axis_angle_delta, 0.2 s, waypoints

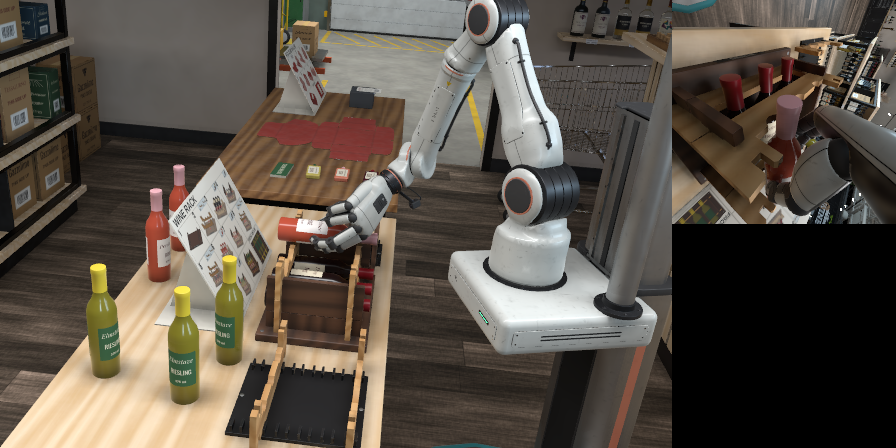R 424 -345 170, 79 -39 -46, 27 91 -30, 49, tips 23 32 176, 34 102 178, 8 103 178, -14 61 79, -31 59 73. Base. Camera 732 1192 897, -20 -89 -41, -98 19 6

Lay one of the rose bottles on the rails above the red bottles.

position: -0.1 0.0 -0.9; gripper: 3.4; thumb: 0.0 4.0 -1.3; index: -0.3 -2.3 -0.6; middle: -0.1 -2.1 -0.7; ring: 0.0 0.0 0.0; little: 0.1 0.0 0.0
base: 0.0 0.0 0.0
